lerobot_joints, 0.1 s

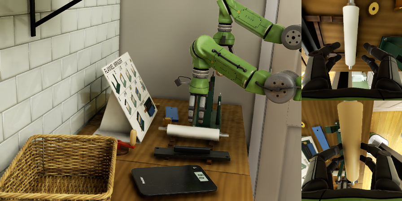R joints -10 38 62 16 114 154 -84, 629 -98 1133, 0 0 -100, -87 -49 0, 37, tips 18 -27 146, 18 26 146, -18 27 146, -18 -27 146. L joints 4 -8 77 44 122 145 -123, 531 226 997, 2 -1 -100, 48 -87 2, 56, tips 18 36 147, 18 -36 147, -18 -36 147, -18 36 147. Torso joints 771. Base. Camera -243 1455 1442, 61 -75 -26, -77 -64 5
{"right_j1.pos": -10.4, "right_j2.pos": 37.6, "right_j3.pos": 62.2, "right_j4.pos": 15.7, "right_j5.pos": 114.1, "right_j6.pos": 154.4, "right_j7.pos": -84.5, "right_grip.pos": 29, "right_thumb_x.pos": 18.4, "right_thumb_y.pos": -26.6, "right_thumb_z.pos": 145.7, "right_index_x.pos": 18.4, "right_index_y.pos": 26.5, "right_index_z.pos": 145.7, "right_middle_x.pos": -18.4, "right_middle_y.pos": 26.6, "right_middle_z.pos": 145.9, "right_ring_x.pos": -18.4, "right_ring_y.pos": -26.5, "right_ring_z.pos": 145.9, "left_j1.pos": 3.8, "left_j2.pos": -8.1, "left_j3.pos": 76.9, "left_j4.pos": 44.2, "left_j5.pos": 122.4, "left_j6.pos": 145.3, "left_j7.pos": -122.7, "left_grip.pos": 45, "left_thumb_x.pos": 18.4, "left_thumb_y.pos": 36.3, "left_thumb_z.pos": 146.6, "left_index_x.pos": 18.4, "left_index_y.pos": -36.0, "left_index_z.pos": 146.5, "left_middle_x.pos": -18.4, "left_middle_y.pos": -36.0, "left_middle_z.pos": 146.5, "left_ring_x.pos": -18.4, "left_ring_y.pos": 36.0, "left_ring_z.pos": 146.5, "t1.pos": 771.2, "forward.pos": 0.0, "left.pos": 0.0, "turn_left.pos": 0.0}

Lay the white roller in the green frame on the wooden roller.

{"right_j1.pos": -10.4, "right_j2.pos": 37.6, "right_j3.pos": 62.5, "right_j4.pos": 15.3, "right_j5.pos": 113.9, "right_j6.pos": 154.6, "right_j7.pos": -84.7, "right_grip.pos": 18, "right_thumb_x.pos": 18.4, "right_thumb_y.pos": -0.3, "right_thumb_z.pos": 135.2, "right_index_x.pos": 18.4, "right_index_y.pos": -10.3, "right_index_z.pos": 128.5, "right_middle_x.pos": -18.4, "right_middle_y.pos": -11.2, "right_middle_z.pos": 128.2, "right_ring_x.pos": -18.4, "right_ring_y.pos": 11.1, "right_ring_z.pos": 128.3, "left_j1.pos": 4.3, "left_j2.pos": -5.8, "left_j3.pos": 74.8, "left_j4.pos": 42.6, "left_j5.pos": 122.6, "left_j6.pos": 144.4, "left_j7.pos": -122.6, "left_grip.pos": 45, "left_thumb_x.pos": 18.4, "left_thumb_y.pos": 36.9, "left_thumb_z.pos": 146.7, "left_index_x.pos": 18.4, "left_index_y.pos": -36.3, "left_index_z.pos": 146.5, "left_middle_x.pos": -18.4, "left_middle_y.pos": -36.3, "left_middle_z.pos": 146.5, "left_ring_x.pos": -18.4, "left_ring_y.pos": 36.3, "left_ring_z.pos": 146.5, "t1.pos": 771.3, "forward.pos": 0.0, "left.pos": -0.1, "turn_left.pos": 0.0}
